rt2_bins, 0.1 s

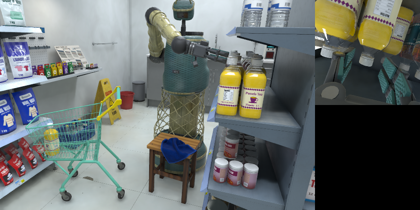R 809 436 1108, -7 98 -21, -100 -7 0, 66. Base. Camera 1953 556 1195, -89 -36 -29, -38 92 2

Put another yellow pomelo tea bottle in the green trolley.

0 128 137 127 128 128 128 105 128 128 128
